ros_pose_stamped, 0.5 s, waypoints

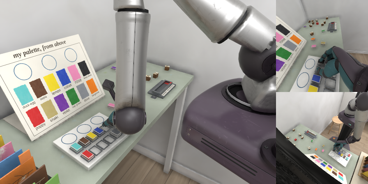R 408 159 40, 67 20 -71, 18 -98 -10, 13, tips 16 25 124, 19 62 124, 6 43 74, -10 40 66, -21 40 59. Base. Camera -51 503 496, 60 -62 -50, -69 -72 6
pose: {position: {x: 0.4078, y: 0.1587, z: 0.0400}, orientation: {x: -0.924, y: -0.062, z: -0.369, w: 0.082}}
gripper: {position: 0.0131}
thumb: {thumb_x: 0.0155, thumb_y: 0.0248, thumb_z: 0.1239}
index: {index_x: 0.0188, index_y: 0.0625, index_z: 0.1235}
middle: {middle_x: 0.0057, middle_y: 0.0432, middle_z: 0.0744}
ring: {ring_x: -0.0100, ring_y: 0.0402, ring_z: 0.0656}
little: {little_x: -0.0212, little_y: 0.0396, little_z: 0.0595}
base: {forward: 0.0000, left: 0.0000, turn_left: 0.000}

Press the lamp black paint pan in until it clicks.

pose: {position: {x: 0.4096, y: 0.1652, z: 0.0538}, orientation: {x: -0.929, y: -0.062, z: -0.354, w: 0.093}}
gripper: {position: 0.0196}
thumb: {thumb_x: 0.0162, thumb_y: 0.0252, thumb_z: 0.1239}
index: {index_x: 0.0124, index_y: 0.0735, index_z: 0.1260}
middle: {middle_x: 0.0062, middle_y: 0.0433, middle_z: 0.0739}
ring: {ring_x: -0.0100, ring_y: 0.0402, ring_z: 0.0655}
little: {little_x: -0.0212, little_y: 0.0386, little_z: 0.0595}
base: {forward: 0.0000, left: 0.0002, turn_left: 0.001}
